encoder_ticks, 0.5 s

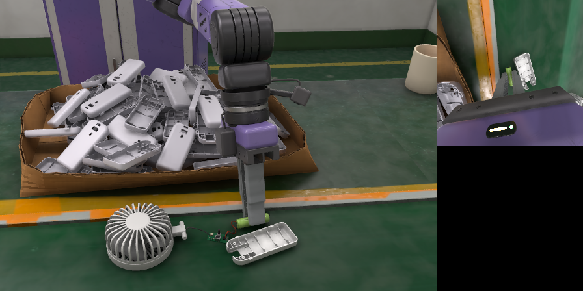R joints -122 62 86 103 119 78 -96, 547 509 19, 32 16 -93, 82 44 36, 13. Torso joints 335. Camera 1018 536 471, -81 -14 -57, -18 98 2
664,2751,3030,3216,3401,2940,957,13,335

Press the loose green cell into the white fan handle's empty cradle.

639,2736,3034,3236,3417,2916,964,28,335
